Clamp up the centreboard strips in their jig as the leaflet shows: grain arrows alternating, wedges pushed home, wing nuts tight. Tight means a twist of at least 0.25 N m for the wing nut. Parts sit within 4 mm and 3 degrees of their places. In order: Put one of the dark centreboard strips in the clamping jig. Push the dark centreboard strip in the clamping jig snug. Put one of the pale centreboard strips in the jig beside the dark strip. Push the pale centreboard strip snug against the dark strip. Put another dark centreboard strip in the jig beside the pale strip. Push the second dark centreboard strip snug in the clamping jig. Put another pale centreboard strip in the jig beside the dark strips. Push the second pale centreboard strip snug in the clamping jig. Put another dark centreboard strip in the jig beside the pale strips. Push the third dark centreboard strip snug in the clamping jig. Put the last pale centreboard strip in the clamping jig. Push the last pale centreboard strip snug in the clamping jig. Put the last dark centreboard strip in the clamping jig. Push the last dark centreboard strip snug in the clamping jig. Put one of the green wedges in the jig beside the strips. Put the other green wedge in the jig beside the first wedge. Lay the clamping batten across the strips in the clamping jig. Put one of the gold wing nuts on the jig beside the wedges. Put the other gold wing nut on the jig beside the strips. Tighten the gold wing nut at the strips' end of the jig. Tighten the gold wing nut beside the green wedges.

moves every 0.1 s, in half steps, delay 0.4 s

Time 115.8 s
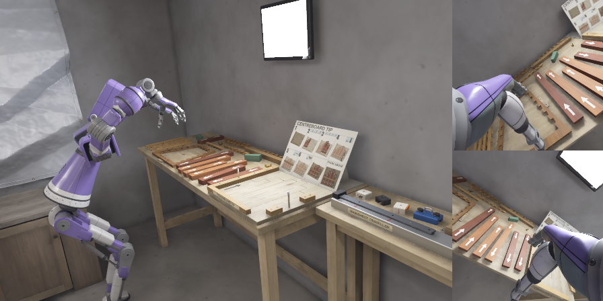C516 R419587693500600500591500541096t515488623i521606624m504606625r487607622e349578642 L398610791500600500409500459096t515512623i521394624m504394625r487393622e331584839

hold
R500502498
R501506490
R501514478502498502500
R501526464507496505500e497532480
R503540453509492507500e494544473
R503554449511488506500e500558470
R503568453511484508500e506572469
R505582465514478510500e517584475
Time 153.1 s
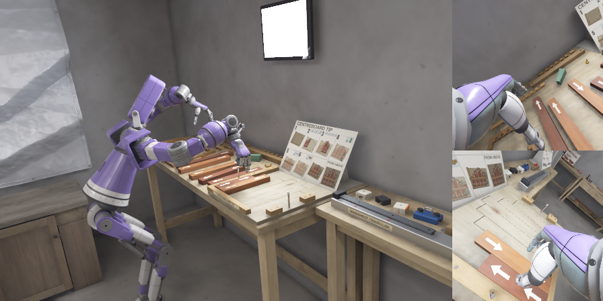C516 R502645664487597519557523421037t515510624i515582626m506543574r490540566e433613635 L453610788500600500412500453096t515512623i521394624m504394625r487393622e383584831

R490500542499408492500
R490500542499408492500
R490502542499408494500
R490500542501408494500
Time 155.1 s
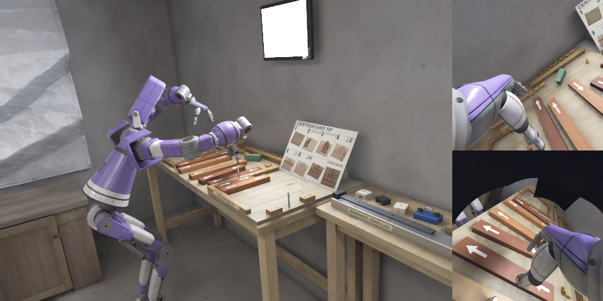C516 R493649702500600500454500589037t515510624i515583626m506543574r490540566e445611648 L453610788500600500412500453096t515512623i521394624m504394625r487393622e383584831

hold
hold
R500516500
R500534500
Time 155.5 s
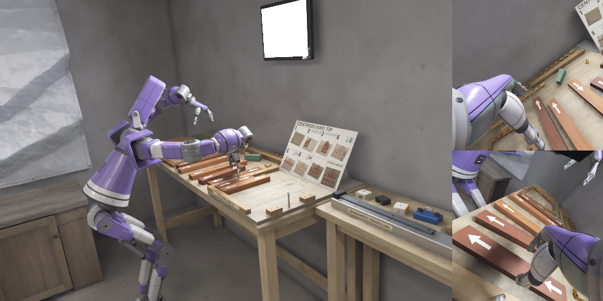C516 R493660702500600500452500588037t515510624i515583626m506543574r490540566e445615648 L453610788500600500412500453096t515512623i521394624m504394625r487393622e383584831

R500542500
R500540500
R500532500
R500524500
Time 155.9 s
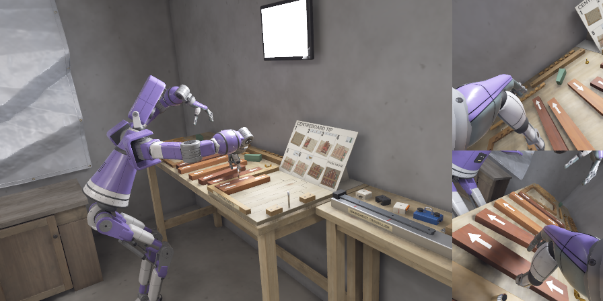C516 R493662702500600500452500588037t515510624i515583626m506543574r490540566e445615648 L453610788500600500412500453096t515512623i521394624m504394625r487393622e383584831

hold
R500504500
hold
hold
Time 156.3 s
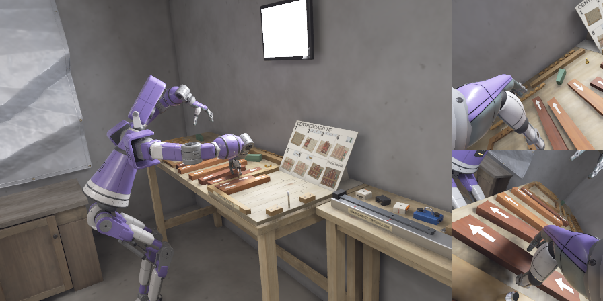C516 R493669702500600500452500588037t515510624i515583626m506543574r490540566e445618648 L453610788500600500412500453096t515512623i521394624m504394625r487393622e383584831

Rt500506500i500495500
Rt500511500i500489500
Rt500512500i500488500
Rt500504500i500496500
Rt501513497i501487497m500500498r500500498
Rt502524494i503477493m500500497r500500497
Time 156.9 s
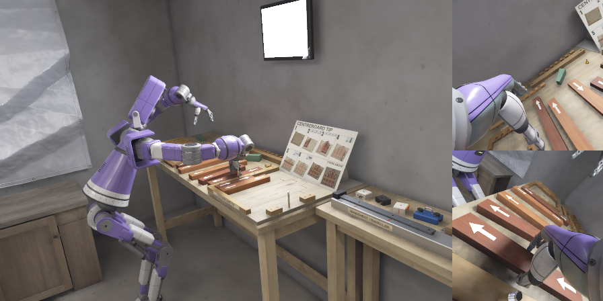C516 R493671702500600500452500588034t515513624i515580626m506543574r490540566e445618648 L453610788500600500412500453096t515512623i521394624m504394625r487393622e383584831

Rt502529492i503472491m500500497
Rt503531491i504470491m500500497r500500497
Rm500500497r500500497
Ri504471491m500500497
Rt502530492m500500497r500500497
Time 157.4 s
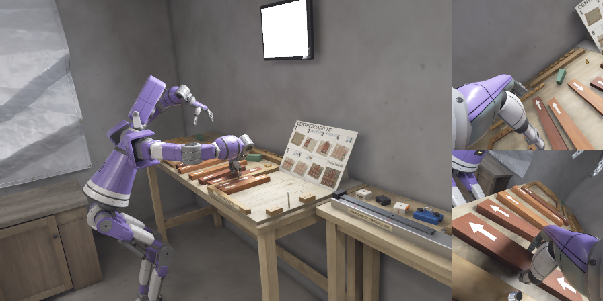C516 R493671702500600500452500588026t515518624i516574625m506544572r490540564e445618648 L453610788500600500412500453096t515512623i521394624m504394625r487393622e383584831

hold
R500484500t502529492i503471491m500500497r500501497
R502456500t502528492i503472492m500500497r500501497
R502418500e502470502
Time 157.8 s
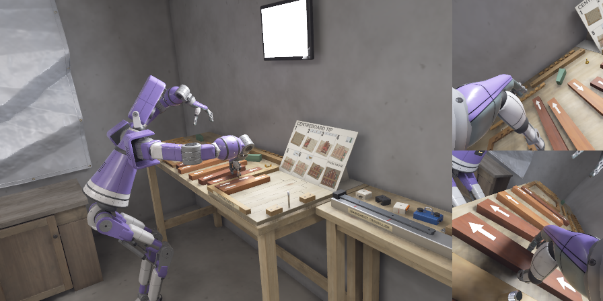C516 R493671702500600500452500588025t516519624i516574625m506544568r490540561e445618648 L453610788500600500412500453096t515512623i521394624m504394625r487393622e383584831

R500386500t502527493i502473493m500501498r500501498
R500378498500504500500
R501400494500510500500i502473492r500502499
R506434485500522502500t503526493i503474492
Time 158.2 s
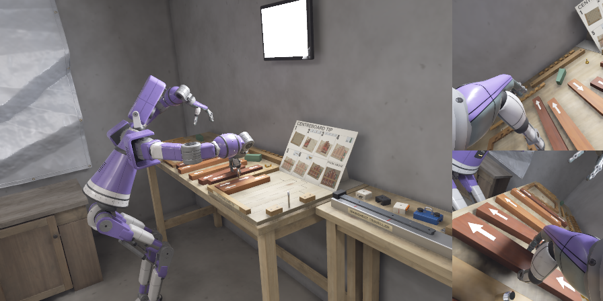C516 R494665702500600500452500588025t515519624i517574625m506544564r490541557e445617648 L453610788500600500412500453096t515512623i521394624m504394625r487393622e383584831

R511468476500540502500t503525494i503475493
R515488467500556500500t502524494
R517498463500564500500
R519498461500568500500t502525494
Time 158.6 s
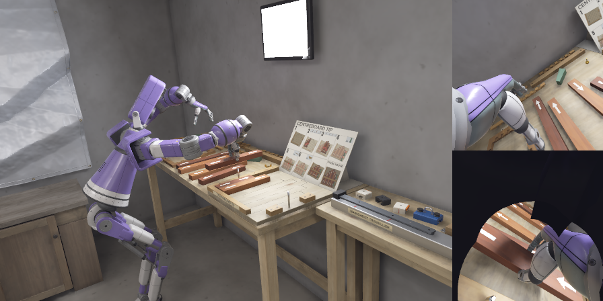C516 R494643701500600500456500590026t515519624i515575625m506545563r490543555e445611648 L453610788500600500412500453096t515512623i521394624m504394625r487393622e383584831

R519498461502568500500
R521498461502570500500
R521498461500568500500
R521498461500570500500
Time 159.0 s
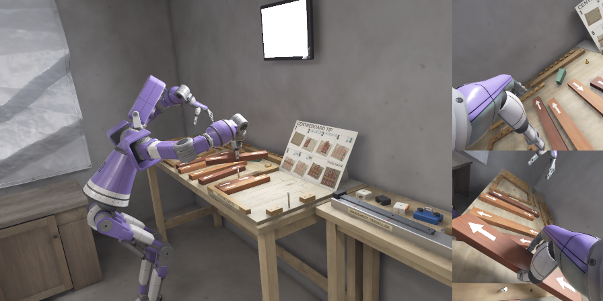C516 R497641694500600500495500600026t515519624i516574625m506545563r490544555e439611642 L453610788500600500412500453096t515512623i521394624m504394625r487393622e383584831

R519498461500570500500
R519498461500570500500
R519498461500570500500
R519500461500568500500
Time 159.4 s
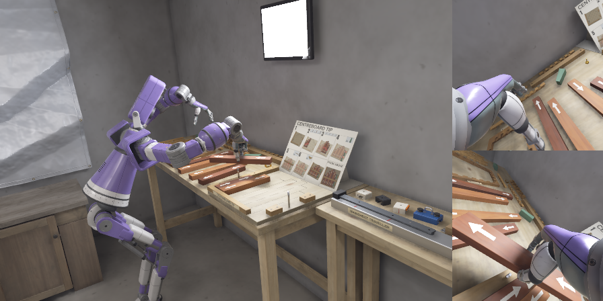C516 R501641686499600500543500590026t515518624i516574625m506545563r490544555e431614634 L453610788500600500412500453096t515512623i521394624m504394625r487393622e383584831

R519500461500570500500
R519498461500570500500
R521498461500572500500
R521498461500570500500
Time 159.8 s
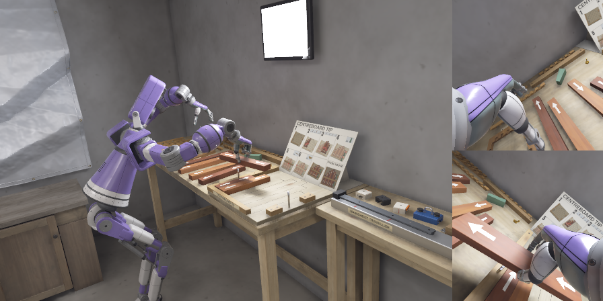C516 R505641678499600500581500558026t515518624i516574625m506545563r490544555e426616629 L453610788500600500412500453096t515512623i521394624m504394625r487393622e383584831

R521498461500570500500
R519498461500570500500
R519500461500570500500e525488519
R521500461498572500500e527482522 Le500496500
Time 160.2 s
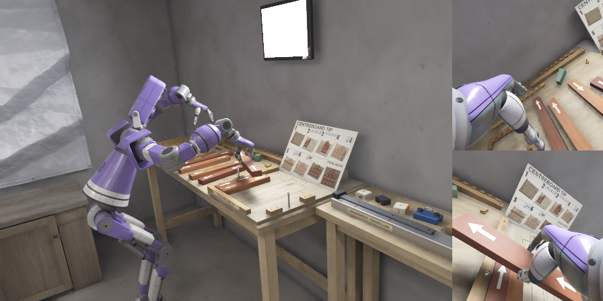C516 R509641670499600501599501513026t515518624i516574625m506545563r490544555e424616628 L453610788500600500412500453096t515512623i521394624m504394625r487393622e383584831

R519500463498570500500
R521498461500570500500
R519500461500570502500
R517506465498564500500
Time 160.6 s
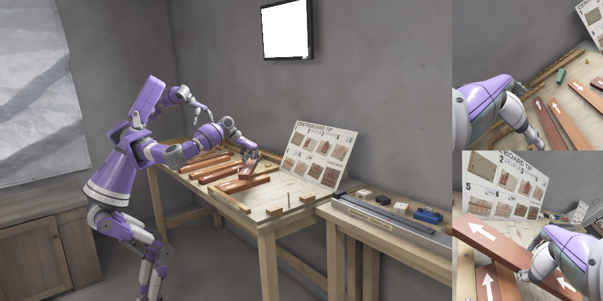C516 R513641662500600501593500464026t515518624i516574625m506545563r490544555e428615631 L453610788500600500412500453096t515512623i521394624m504394625r487393622e383584831

R512518474498550500500t503526493i502475493e526490529 Le500500498
R508538483498532500500e516500516
R505556491500516500500e503508504
R502564498
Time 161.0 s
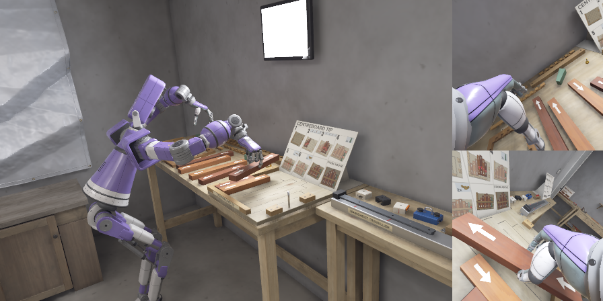C516 R517641653500600501565501424026t515518624i516574625m506545563r490544555e435612637 L453610788500600500412500453096t515512623i521394624m504394625r487393622e383583831

R500554500
R498536500
R500514500
R500502500
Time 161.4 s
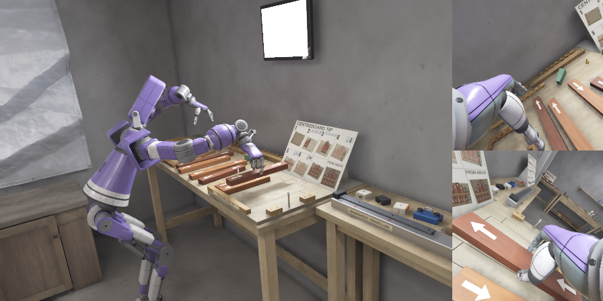C516 R519650650500600501548500412026t516519624i515574625m506545563r490544555e439612641 L453610788500600500412500453096t515512623i521394624m504394625r487393622e383584831

hold
hold
hold
R498510500500498502500
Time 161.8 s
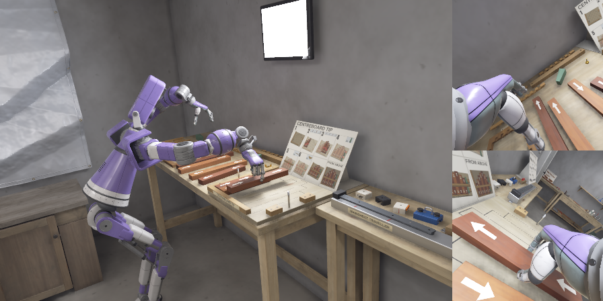C516 R519657650500600500548500412026t516519624i515574625m506545563r490544555e438614640 L453610788500600500412500453096t515512623i521394624m504394625r487393622e383584831

R498524498501496506500t501526494
R498534498
R500536500
R498530500
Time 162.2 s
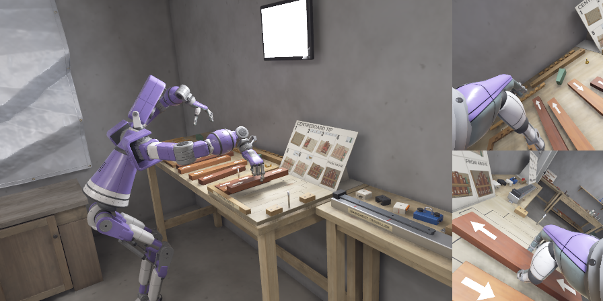C516 R519657650500600501548500413026t516519624i515574625m506545563r490544555e438614640 L453610788500600500412500453096t515512623i521394624m504394625r487393622e383584831

R498522500
R496510499t501525494i503476494
R493504497
R493500497
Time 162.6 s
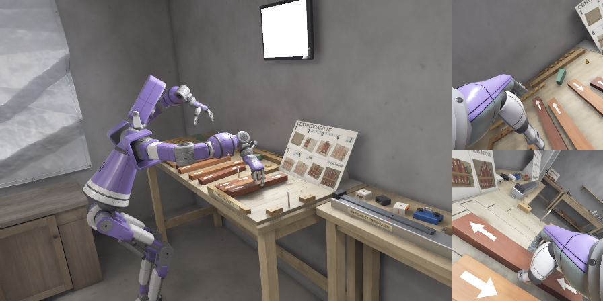C516 R519664650498600501550502413026t516518624i515574625m506545563r490544555e438615640 L453610788500600500412500453096t515512623i521394624m504394625r487393622e383584831

hold
R498500498
hold
Rt501519496i502482496
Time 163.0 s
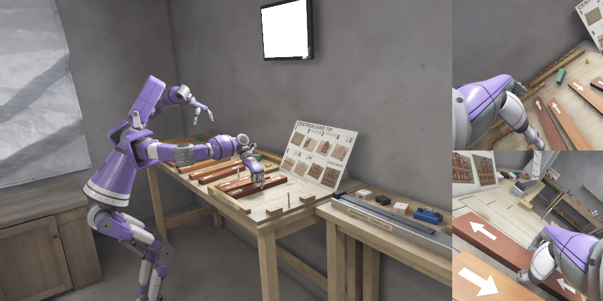C516 R518666650498600501550502413026t516518624i515574625m506545563r490544555e437616639 L453610788500600500412500453096t515512623i521394624m504394625r487393622e383584831

Rt500507499i500494499
Rt500499500i500501500
Rt500499500i500501500
Rt500498500i500502500
Rt499498500i500502500
Rt499494500i500505500m500500502r500499502
Rt499495500m500499506r500498506
Rt499497500m500500506r500497506
Rt499500500m500500506r500498507
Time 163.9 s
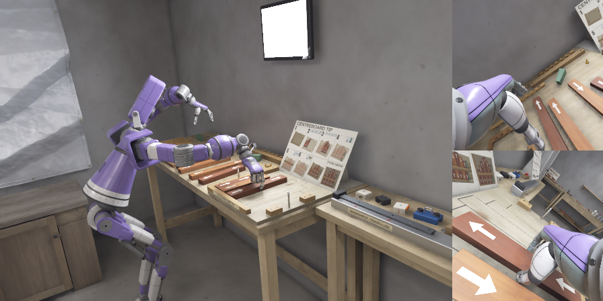C516 R517666649498600501550502413030t516516625i516577625m506545563r490544555e437616639 L453610788500600500412500453096t515512623i521394624m504394625r487393622e383584831

R500500500502500502500m500500506r500499505
R502496498513500506500t500501500
R503490495522500511500r500500502
R503488493528500514500
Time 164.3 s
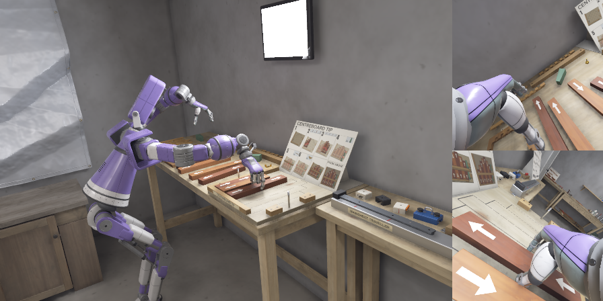C516 R517666649498600501550502413036t515511625i516581625m506544569r490541561e437616639 L453610788500600500412500453096t515512623i521394624m504394625r487393622e383584831

R502488498527500516500
R495492509518500510500
R489496522
R485498522502500500500i499500500
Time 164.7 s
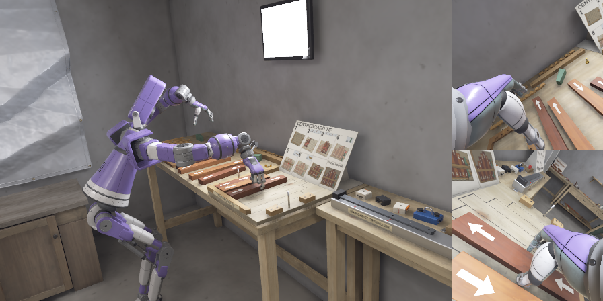C516 R518665649492599511549514414035t515512625i516581625m506544574r490540565e437616639 L453610788500600500412500453096t515512623i521394624m504394625r487393622e383584831

R489500520i499498500
R490500516
R492500513i500497500
R495500509
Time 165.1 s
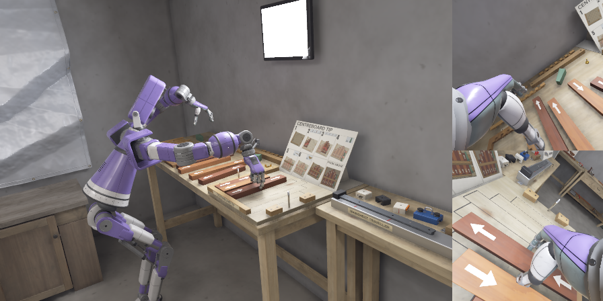C516 R516663652487597522548525416036t515512625i516583625m506544574r490540566e438615640 L453610788500600500412500453096t515512623i521394624m504394625r487393622e383584831

Ri501496500
hold
hold
R498470502t500498500i500498500 L496510527
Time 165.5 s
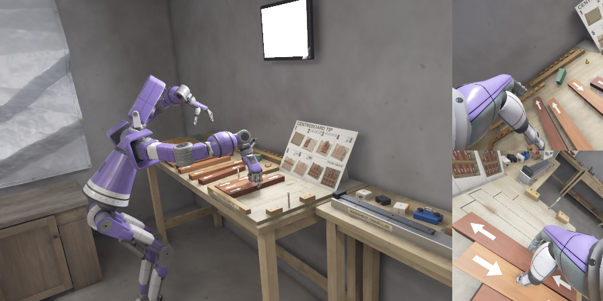C516 R514663655487597522548526416036t515512625i514583625m506544574r490540566e437615639 L453610788500600500412500453096t515512623i521394624m504394625r487393622e383584831

R498440502 L492520556
R497416508i500498500e505474509 L485532589
R492418515498500500500i500501500e510472513 L481540606
R484436531496500499500i500502500e507478509 L481544618
R473462550496500499500 L479546618
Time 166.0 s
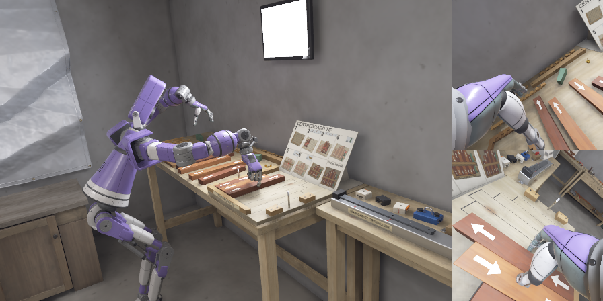C516 R514660655487597522548526416036t515512625i515582625m506544574r490540566e437615639 L452611791500600500412500453096t515512623i521394624m504394625r487393622e382584832

R459480583493500497500 L467540610
R445494609493502497500 L450542600
R437498624491502495500 L424536588
R435500625491500495500e525486533 L405532572
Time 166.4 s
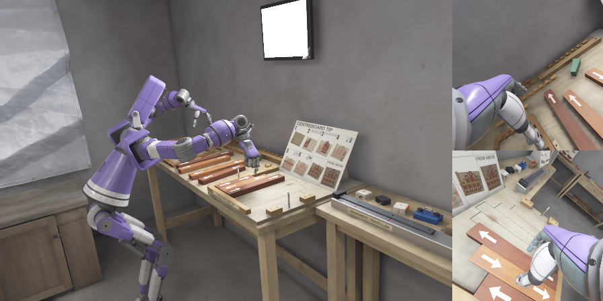C516 R512645660487597521549524416037t515511625i515582625m506544574r490540566e438610641 L449619813500600500412500453096t515512623i521394624m504394625r487393622e371593844

R436500629491500495500e531468546 L394532562e376530522
R434500627492502497500e533450558 L392532560
R435500625492502497500e535442574 L393530560
R437500622492502497500e535444586 L395530560
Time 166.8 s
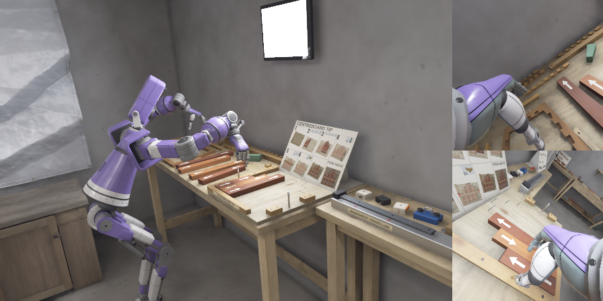C516 R501644681491598515548518414038t515511625i515583625m506544574r490540566e440610643 L437627832500600500412500453096t515512623i521394624m504394625r487393622e354602853

R437500626492500497500e533444600 L401530555
R437500622493500497500e528450609 L418524546
R439502620493500497500e517444617 L440518533
R444506613493502497500e502434623 L459512522
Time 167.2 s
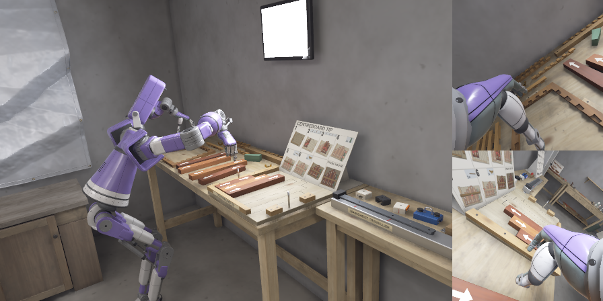C516 R488644706495600509548510413038t515511625i515583625m506544574r490540566e447601654 L415634844500600500412501453096t515512623i521394624m504394625r487393622e328609856

R458516585493502497500e496454600 L479508511
R470530559e500486569 L493502505
R484552531500500500500
R496566513
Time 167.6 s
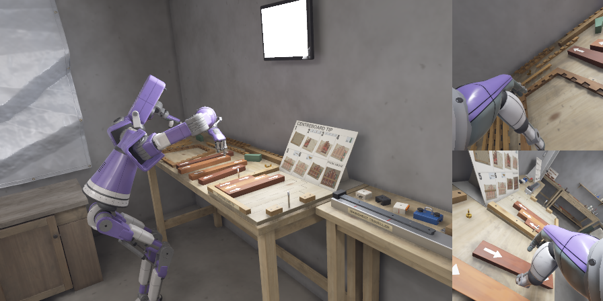C516 R475644731498600503548503413038t515511625i515583625m506544574r490540566e452590676 L399638853500600500412500453096t515512623i521394624m504394625r487393622e308614852

R498562502500500500500
R500546500
R500526500
hold
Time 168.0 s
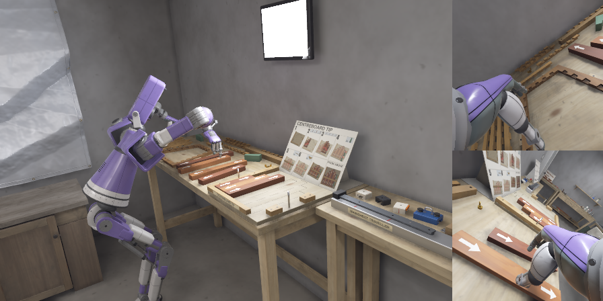C516 R470652742500600500547500412038t515511625i515583625m506544574r490540566e453586692 L397639854500600500412500453096t515512623i521394624m504394625r487393622e305616851

hold
hold
R500516500
R500532500500498498500
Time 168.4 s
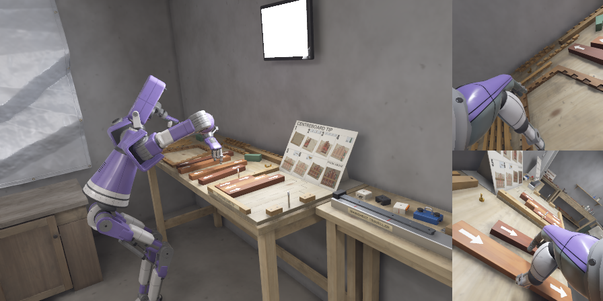C516 R470660742500600500548500412038t515511625i515583625m506544574r490540566e455591694 L398639854500600500412500453096t515512623i521394624m504394625r487393622e305616851

R500542500
R500542502
R500534502e503510510
R500522500
R500510500
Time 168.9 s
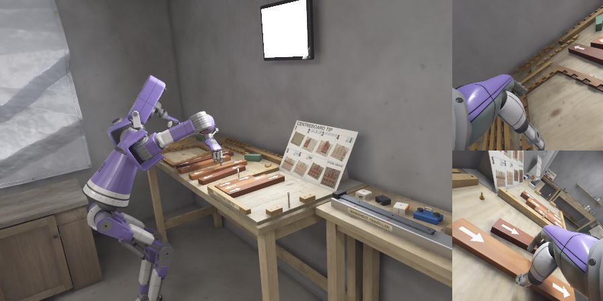C516 R470663742500600500548500412038t515511625i515583625m506544574r490540566e455592694 L398639854500600500412500453096t515512623i521394624m504394625r487393622e305616851

hold
hold
hold
Rt500505500i500494500
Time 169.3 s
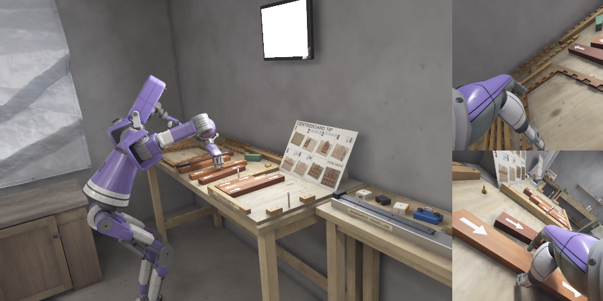C516 R470670742501600500548500412038t515511625i515583625m506544574r490540566e456595696 L398639854500600500412500453096t515512623i521394624m504394625r487393622e305615851

Rt500511500i500489500
Rt500511500i500488500
Rt500501500i500498500
Rt501509498i502490498m500500499r500500499
Rt502520495i503479494m500500497r500500497
